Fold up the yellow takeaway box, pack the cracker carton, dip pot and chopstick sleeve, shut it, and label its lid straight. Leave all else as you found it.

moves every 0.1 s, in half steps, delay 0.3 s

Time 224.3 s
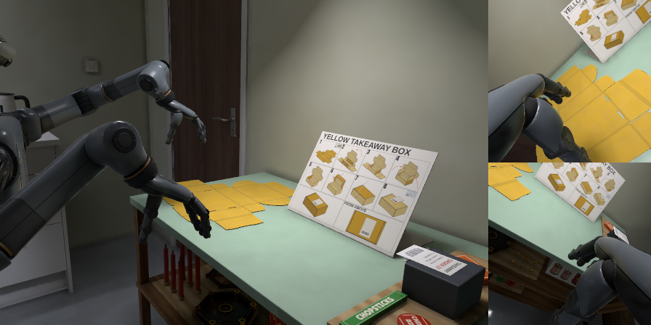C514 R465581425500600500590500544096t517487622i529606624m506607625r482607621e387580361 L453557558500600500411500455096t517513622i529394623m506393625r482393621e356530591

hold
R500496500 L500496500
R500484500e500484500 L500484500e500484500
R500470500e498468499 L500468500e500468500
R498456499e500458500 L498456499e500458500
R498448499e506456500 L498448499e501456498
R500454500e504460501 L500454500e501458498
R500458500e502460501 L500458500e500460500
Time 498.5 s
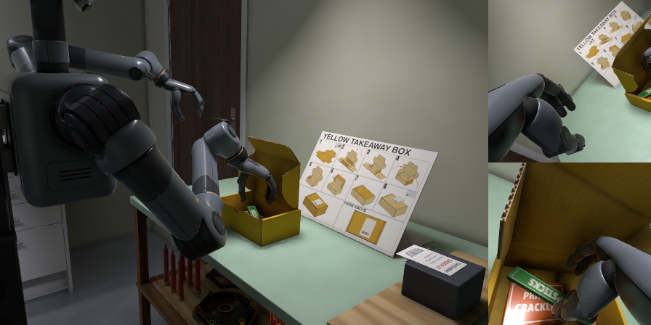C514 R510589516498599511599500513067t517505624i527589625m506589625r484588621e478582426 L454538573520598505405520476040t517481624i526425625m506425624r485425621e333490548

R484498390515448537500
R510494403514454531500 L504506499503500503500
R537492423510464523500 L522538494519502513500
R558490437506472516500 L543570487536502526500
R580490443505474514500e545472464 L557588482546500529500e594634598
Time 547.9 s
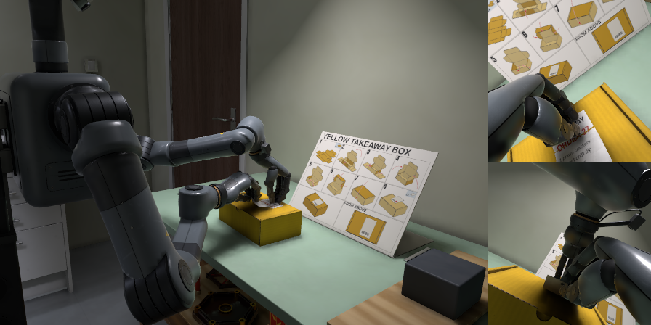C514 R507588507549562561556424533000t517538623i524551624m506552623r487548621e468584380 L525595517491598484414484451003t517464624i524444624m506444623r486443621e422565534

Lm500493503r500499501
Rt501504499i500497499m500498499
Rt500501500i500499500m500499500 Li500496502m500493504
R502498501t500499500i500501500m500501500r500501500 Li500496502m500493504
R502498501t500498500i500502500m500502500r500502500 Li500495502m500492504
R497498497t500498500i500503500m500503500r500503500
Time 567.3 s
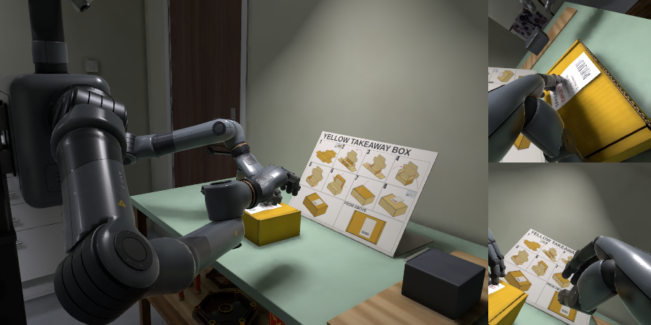C514 R525573469547563562554424536017t517530623i525564625m506564625r486564621e461559347 L508599531511598513439496579096t517536607i532366606m506361614r479365606e403565550

Lm500511507
hold
hold
L488504497507504512500m500511507
L480488497506506516500
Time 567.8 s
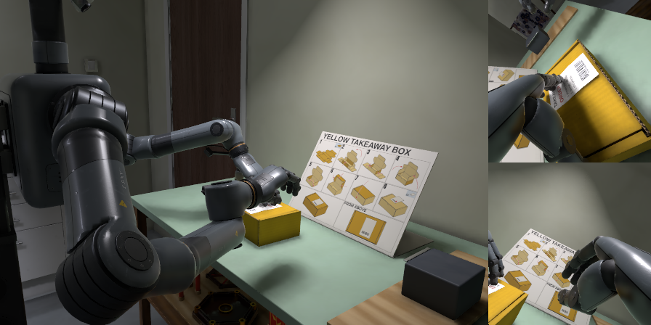C514 R525573469547563562554424536017t517530623i525564625m506564625r486564621e461559347 L507599531511598514438496578096t517536607i532366606m506361613r479365606e402565551

L464480496503506526500m500511507
L449482497499504533500
L459500497500502525500m500502501
L480516497m500496497
L493520496m500494495
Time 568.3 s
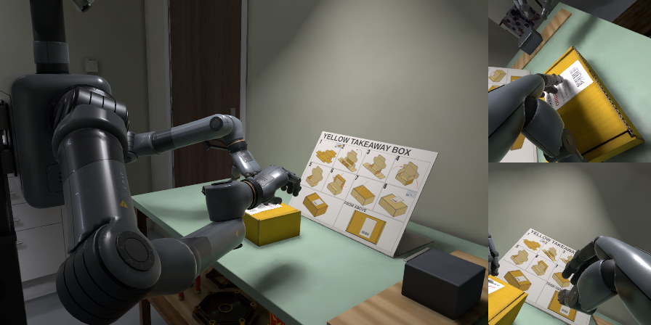C514 R526573469547563562554424535017t517530623i525564625m506564625r486564621e461559347 L498595530495599513442486580096t517536607i532366606m506370619r479365606e403562552

L497516497501502504500m500493495
Lm500494496
R502502499 L501508496m500497499
R501500498 Lm500503503
L501508496m500508507
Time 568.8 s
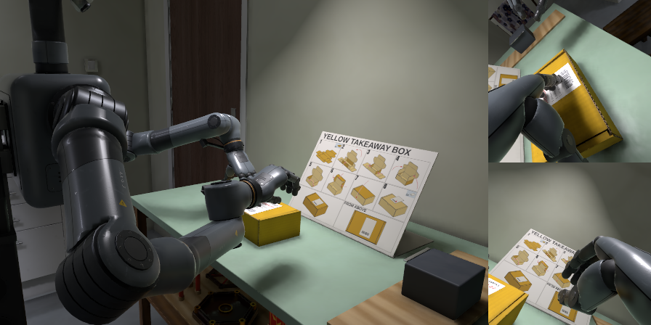C514 R525573470547563562554424536017t517530623i525564625m506564625r486564621e461559347 L496597530493599512442486580096t517536607i532366606m506359611r479365606e402563553

L501512496m500511508
L501514498m500511508
L500516500m500511507
L499516502m500511507
hold
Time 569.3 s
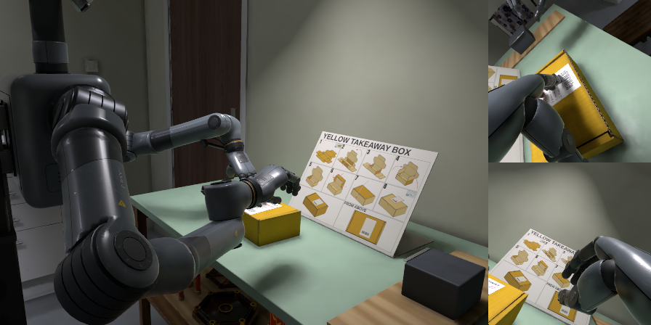C514 R525573469547563562554424535017t517530623i525564625m506564625r486564621e461559347 L497597529494599512442487580096t517536607i532366606m506360613r479365606e402563552

L498518501m500511507
hold
hold
hold
hold
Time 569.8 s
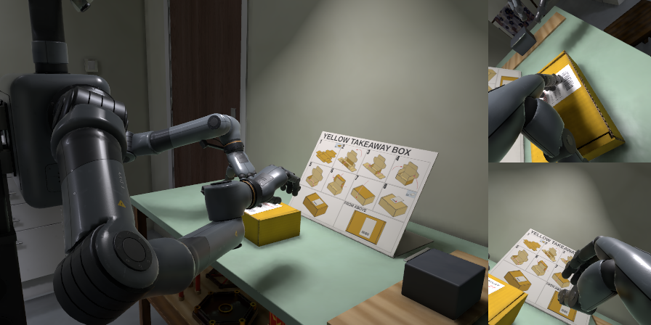C514 R525573469547563562554424535017t517530623i525564625m506564625r486564621e461559347 L497597529496599511442489581096t517536607i532366606m506361614r479365606e401563552

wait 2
L496504501
L488490497
R501500502 L471486486507498506500
L457490476506496502500
L464506480m500500499
L484518491m500494495
L497516497499500502500m500492495
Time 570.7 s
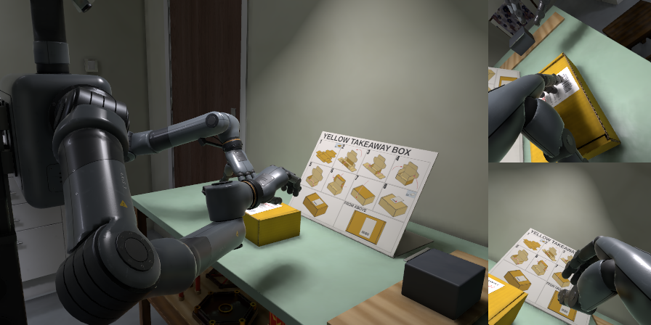C514 R526574469547563562555424536017t517530623i525564625m506564625r486564621e461559347 L492594526494599513441486579096t517536607i532366606m506371620r479365606e397564554

L501512498m500489493
Lm500492495
R501500498 L502504499
R501500498 Lm500503502
L501502498m500508506
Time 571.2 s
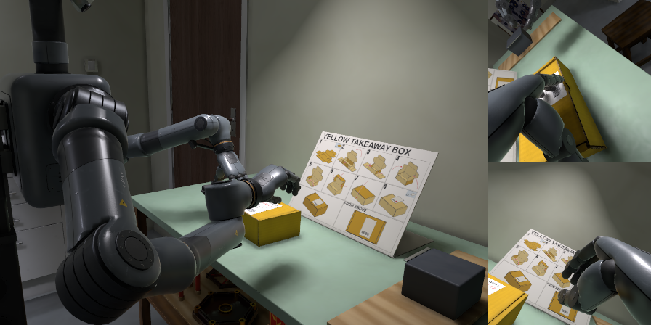C514 R525573470547563562554424536017t517530623i525564625m506564625r486564621e461559347 L489597525494599512440486579096t517536607i532366606m506358611r479365606e395566553

L500506500
R499500502 L499512502
L497514503
L497514503
Lm500506504
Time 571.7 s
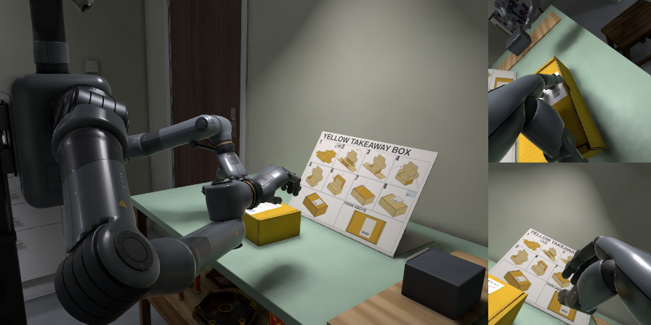C514 R525573469547563562554424535017t517530623i525564625m506564625r486564621e461559347 L490597525495599512440487579096t517536607i532366606m506359612r479365606e395566553

R502502501 L499514502
hold
L499514502
L499514502
L499514502
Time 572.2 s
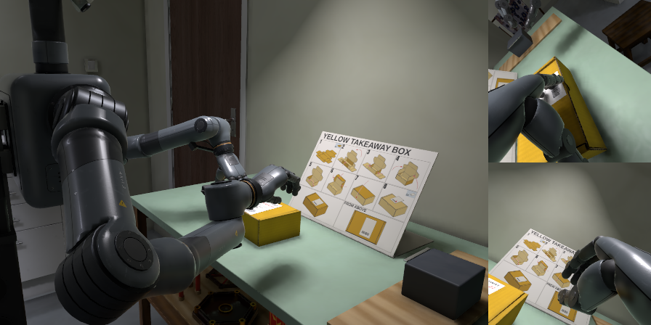C514 R525573469547563562554424535017t517530623i525564625m506564625r486564621e461559347 L490598525496599511440488579096t517536607i532366606m506358611r479365606e394566553

L499516502
hold
hold
L499492502
L498470501
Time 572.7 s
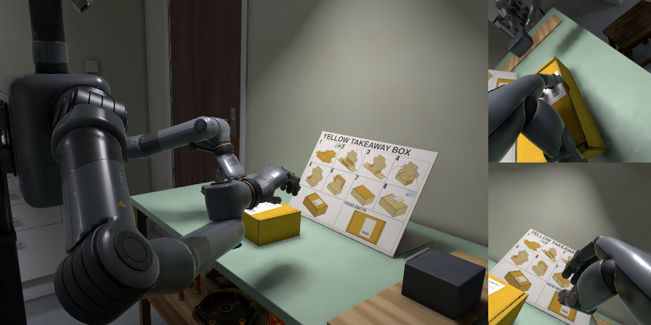C514 R525573469547563562554424536017t517530623i525564625m506564625r486564621e461559347 L490598525497599511440489579096t517536607i532366606m506358610r479365606e394566553

L496454507507498506500
L491446516503496505500
L479444534501494504500
L469444554501492502500
L459448574501488504500
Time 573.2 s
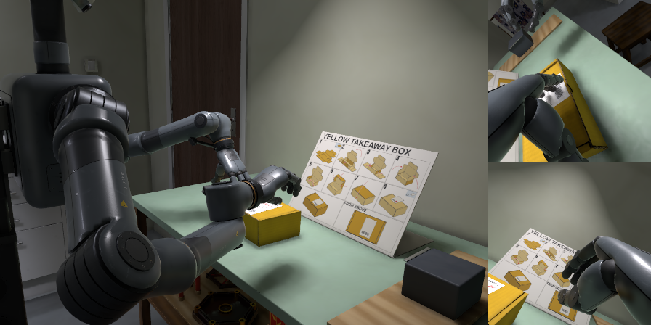C514 R526574469547563562555424536017t517530623i525564625m506564625r486564621e461559347 L489591526493599513440486578096t517536607i532366606m506364615r479365606e395563555

L449446588500486506500
L441444604500484506500
L438446608501482504500
L458466572499488504500
hold
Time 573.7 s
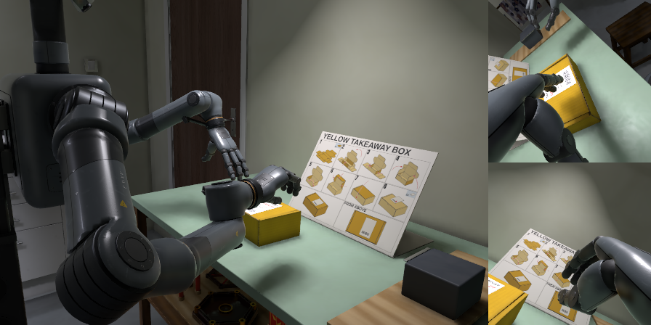C514 R526574469547563562554424536017t517530623i525564625m506564625r486564621e461559347 L478576544489599512433483572096t517536607i532366606m506364615r479365606e385556562

hold
hold
R501500498
hold
R498500501 L517514482501504498500
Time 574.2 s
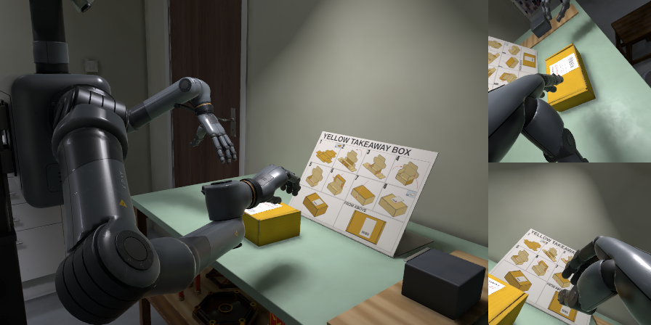C514 R526574469547563562555424535017t517530623i525564625m506564625r486564621e461559347 L471570556486598511428482567096t517536607i532366606m506364615r479365606e381553564

L551536448498514491500
L572552424497520489500
L571556420498520491500
L561552427500516492500
L551546435498510493500
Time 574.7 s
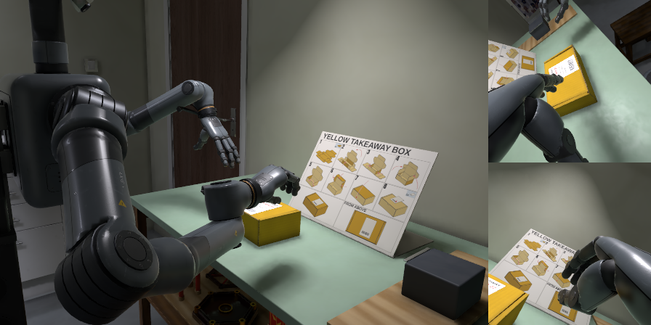C514 R525574469547563562555424536017t517530623i525564625m506564625r486564621e461559347 L480577547491599511433486573096t517536607i532366606m506364615r479365606e388557561

L543544441499506496500
L535540447
L525538461
L512534480499500498500
L502526494
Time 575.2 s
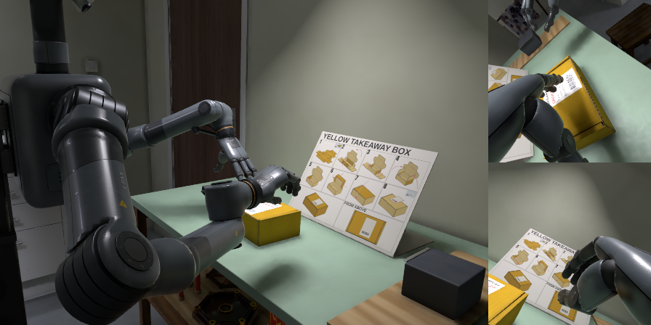C514 R525574469547563562554424536017t517530623i525564625m506564625r486564621e461559347 L494590530496599511440488579096t517536607i532366606m506364615r479365606e399562555

hold
hold
hold
hold
L499500502
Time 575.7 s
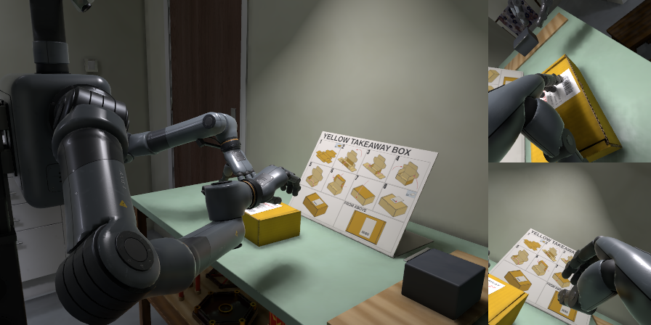C514 R525573470547563562554424536017t517530623i525564625m506564625r486564621e461559347 L495595527497599511440489579096t517536607i532366606m506364615r479365606e399564553

L499502502
hold
L500504500
hold
L500504500
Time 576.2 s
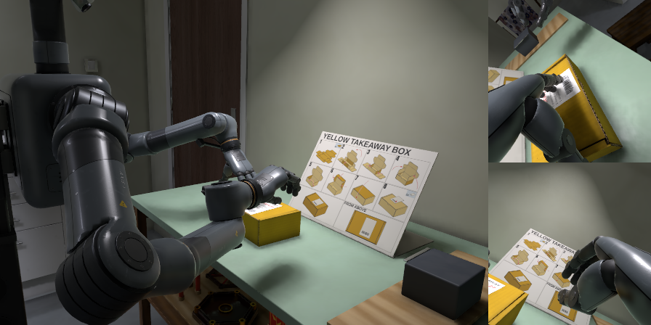C514 R525574469547563562554424536017t517530623i525564625m506564625r486564621e461559347 L495595527497599511440489579096t517536607i532366606m506364615r479365606e399564553

L502502501
L506504502
L509502505
L509502506
L509502506
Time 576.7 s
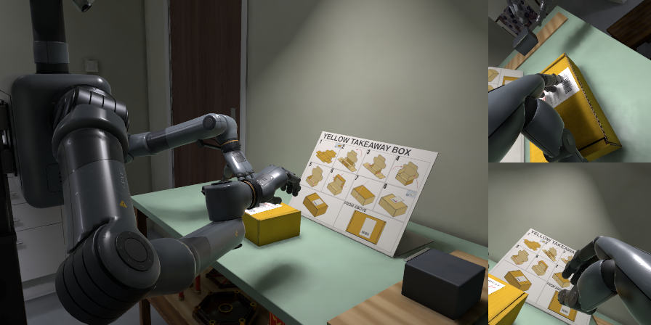C514 R525574469547563562554424536017t517530623i525564625m506564625r486564621e461559347 L496596528497599511440489579096t517536607i532366606m506364615r479365606e399564553

L509502505
L509502506
L509504506
L507502504
hold
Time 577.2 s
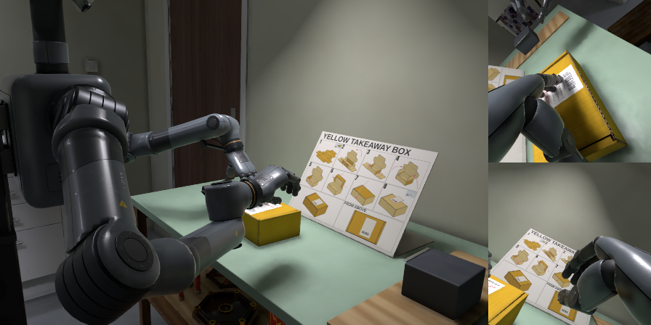C514 R525574469547563562554424536017t517530623i525564625m506564625r486564621e461559347 L498596529497599510440490579096t517536607i532366606m506364615r479365606e401563552

hold
hold
Rt500494500i501505500m500505500r499506500 L500480500
Rt500489500i501511500m500511500r499511500 L499460502
Rt500484500i501515500m500513500r499511500 L494448507502498501500
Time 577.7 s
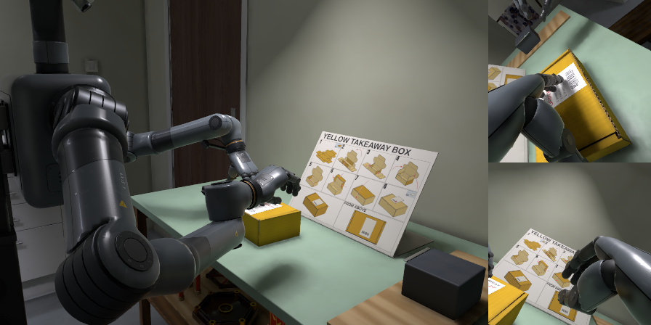C514 R525574469547563562554424536017t517530623i525564625m506564625r486564621e461559347 L499596529497599510440490579096t517536607i532366606m506364615r479365606e402563552

Rt500484500i501516500m500514500r499512500 L484448512
Rm500511500r499511500 L470448527499494502500
Rt500494500 L455448544499490504500
L438450562501488504500
L424450573500486506500
